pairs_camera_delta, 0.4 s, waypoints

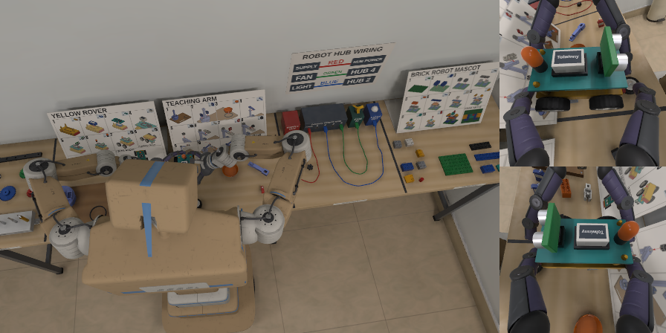R -242 14 1435, -68 22 70, -6 -97 25, 125, tips 0 -74 146, 0 68 147. L -277 22 1439, 76 9 64, 7 97 -23, 126, tips 0 85 140, 0 -83 141. Base. Camera 1437, 1 -42 -91

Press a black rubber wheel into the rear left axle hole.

R: position x=+0 y=+0 z=-1 rotation rx=+0.0 ry=-0.1 rz=+0.0 grip=-15 thumb thumb_x=+0 thumb_y=+49 thumb_z=+4 index index_x=+0 index_y=-67 index_z=-6 | L: position x=-1 y=-1 z=+1 thumb thumb_x=+0 thumb_y=+0 thumb_z=+0 index index_x=+0 index_y=+0 index_z=+0
